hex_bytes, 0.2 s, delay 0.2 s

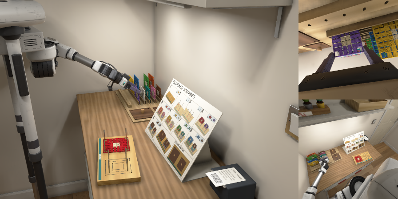R -80 609 1637, 77 59 23, -29 0 96, 87. Base. Camera 702, 0 38 92, 100 0 0

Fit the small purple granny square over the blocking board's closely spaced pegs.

7217BC7478008008004B9800800800
